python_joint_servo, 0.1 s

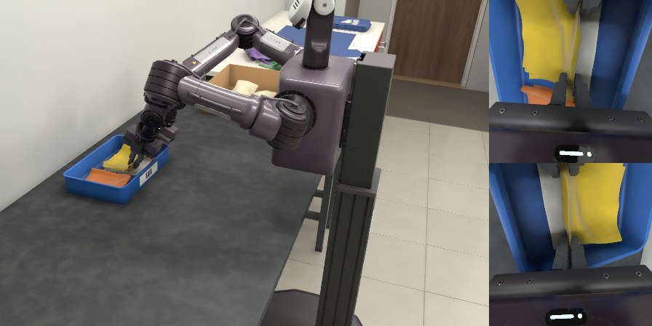R joints 109 19 -122 93 -50 -5 72, 590 -51 38, 40 11 -91, 91 0 41, 3. L joints 110 18 -124 93 -49 -4 74, 590 47 39, 41 -11 -91, -91 0 -41, 11. Torso joints 634. Base. Camera -175 1429 845, 25 -86 -45, -95 -30 6
right.servo_j([1.899, 0.339, -2.133, 1.625, -0.880, -0.090, 1.264])
right.gripper.move(0.003)
left.servo_j([1.921, 0.317, -2.163, 1.624, -0.855, -0.072, 1.289])
left.gripper.move(0.011)
torso.move(0.634)
base.move(0.000, 0.000, 0.000)

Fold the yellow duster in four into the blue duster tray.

right.servo_j([1.891, 0.338, -2.136, 1.626, -0.876, -0.098, 1.263])
right.gripper.move(0.000)
left.servo_j([1.913, 0.316, -2.166, 1.622, -0.852, -0.078, 1.287])
left.gripper.move(0.007)
